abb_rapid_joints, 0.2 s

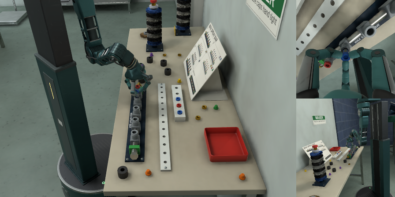R joints 97 7 114 39 -104 122, 106 -347 109, 0 0 -100, -92 39 0, 19, tips 0 -18 135, 15 9 135, -15 9 135. Torso joints 735. Base. Camera -594 -1270 895, 52 63 -58, 75 -66 -3
MoveAbsJ [97.0,7.2,113.7,39.5,-103.8,121.6], vmax, fine, tool0;
g_MoveTo 18.9;
Set_thumb [0.0,-18.2,135.1];
Set_index [15.5,8.9,135.5];
Set_middle [-14.9,8.6,135.5];
Set_torso [734.8];
Set_base [0.0,0.0,0.0];

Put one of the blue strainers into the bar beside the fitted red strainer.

MoveAbsJ [97.1,6.8,112.8,39.3,-102.8,120.7], vmax, fine, tool0;
g_MoveTo 4.3;
Set_thumb [0.0,-13.7,132.2];
Set_index [8.3,4.4,130.6];
Set_middle [-7.9,2.6,130.5];
Set_base [-0.2,0.0,0.0];
